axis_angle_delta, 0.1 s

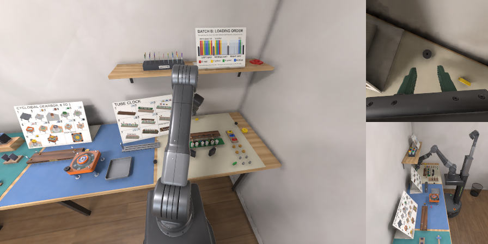R 710 -168 77, 40 23 -89, 49 -87 0, 41. Base. Head -9 41. Camera -84 -13 723, 74 -11 -66, -15 -99 0

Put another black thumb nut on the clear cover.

position: 2.1 1.1 -1.0; rotation: -0.10 -0.97 -0.21 0.3
base: 0.0 0.0 0.0
